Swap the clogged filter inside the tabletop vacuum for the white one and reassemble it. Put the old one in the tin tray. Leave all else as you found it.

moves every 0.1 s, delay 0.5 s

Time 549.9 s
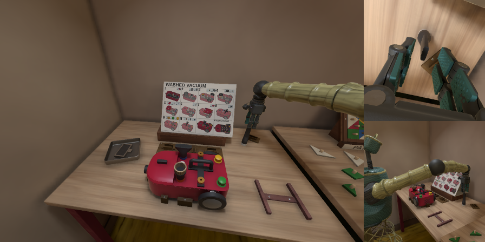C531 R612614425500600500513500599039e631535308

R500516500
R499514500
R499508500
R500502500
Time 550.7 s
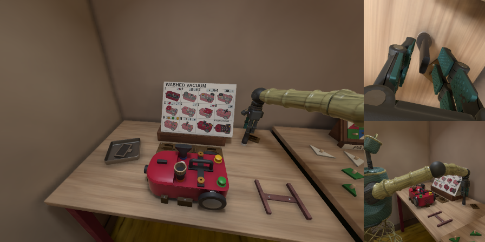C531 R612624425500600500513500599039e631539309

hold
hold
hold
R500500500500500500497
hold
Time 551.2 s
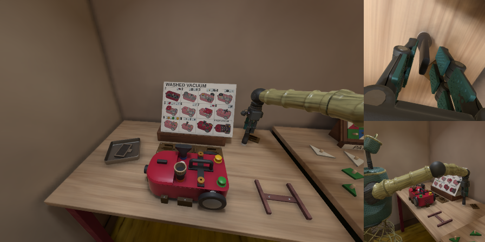C531 R612624425501600500513500599010e631539310

R500500500500500500497
R499500500500500500497
R499500500500500500497
R499500500500500500497
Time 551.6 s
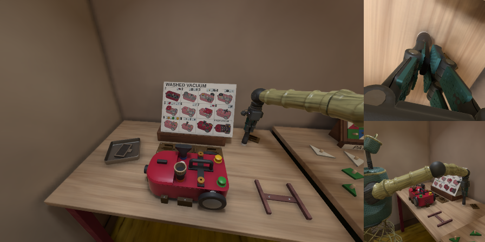C531 R612624425500600500513500599010e631539310

R500500500500500500497
R500500500500500500497
R500500500500500500497
R500500500500500500497
R499494500500500500497e502501498
R499484499500500500497
R499470498
R498457497
R497451496e497480492
R497448496e496480492
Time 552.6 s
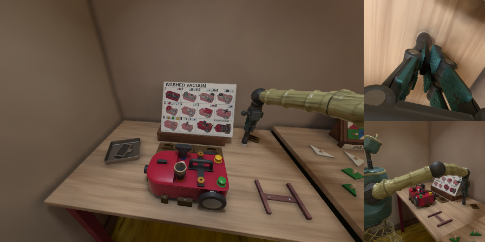C531 R612624425500600500513500599010e631539310

R498449496e494479493
R497449496e493480494
R495450493e494479492
R492453488e496478489
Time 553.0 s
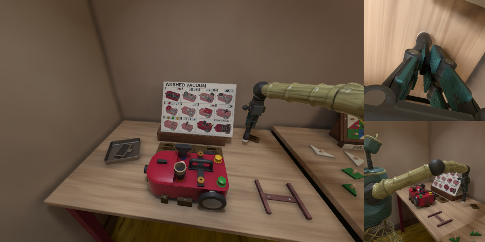C531 R611609424500600500513500599010e631532306

R487463478e503478481
R480479466e511479473
R476492458e516481468
R475497455e517483468
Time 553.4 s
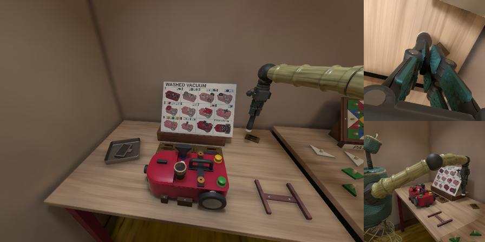C531 R610587422500600500513500599010e628523303

R472499457e514486472
R468500460e509487476
R463500465499500501497e503487483
R458499472e497488491
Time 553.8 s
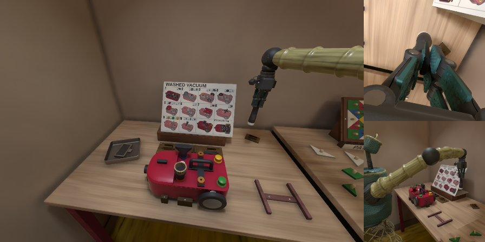C531 R603573411501600501513499599010e632513292

R454499477499500500497e491488497
R451500478499500500497e488488500
R451500478
R452499479
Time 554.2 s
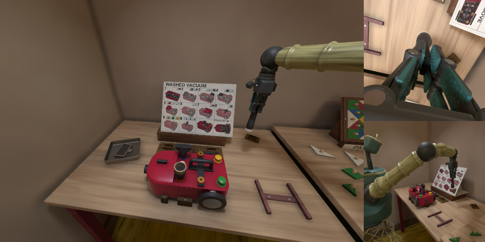C531 R592573395501600501513499599010e636508283

R452499479
R452499479e484489503
R451499479e483490505
R453499480500500501497
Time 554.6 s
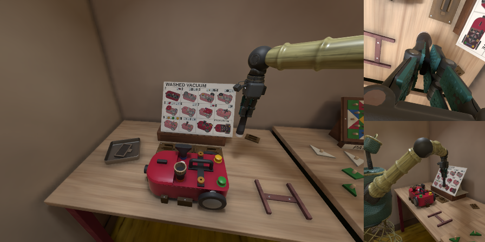C531 R573572383501600500513500599010e633502280

R453499480
R452499479
R453498479e477489506
R453498479e476490507
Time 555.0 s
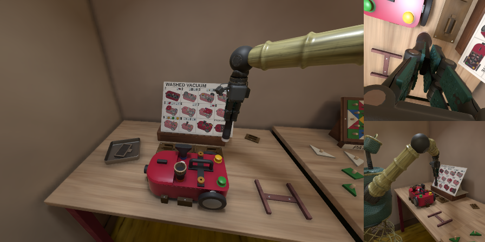C531 R552572374501600500513500599010e625496281

R454499479500500501497e474489506
R453500479e472490506
R459510481e474494509
R469526487e479500513
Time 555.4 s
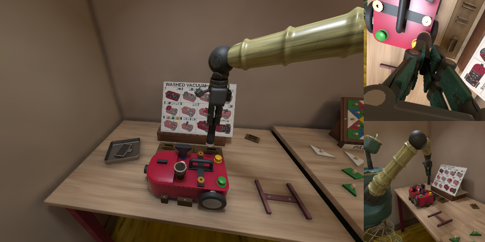C531 R531571365501600501513499599010e615490283

R481534492e485504515
R491532496499499500497e492507513
R497520499500499500497
R500508499500500501497
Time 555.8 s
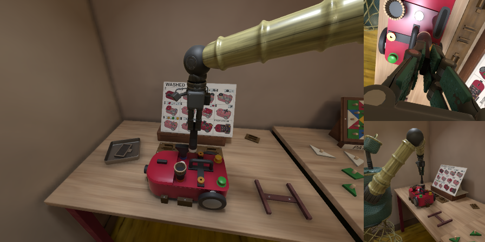C531 R510571356500600501513499599010e603484285

hold
hold
hold
R499501501
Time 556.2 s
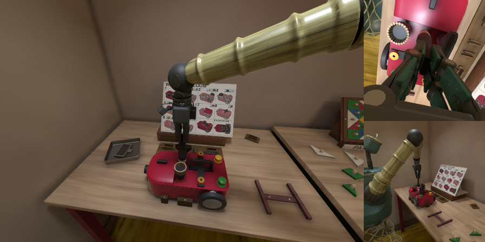C531 R501583352501600500513500599010e596485291

R499503501
R500505501
R500506500
R500506500
